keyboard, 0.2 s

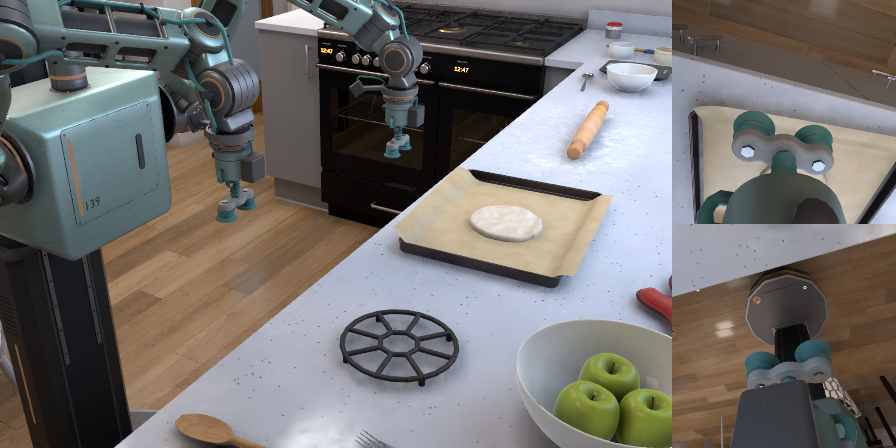R -152 473 987, 0 100 0, -52 0 -85, 40. L 119 523 1364, 0 100 0, 52 0 85, 40. Camera 668, 0 45 89, 100 1 0

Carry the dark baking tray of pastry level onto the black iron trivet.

R> f18 L> f17
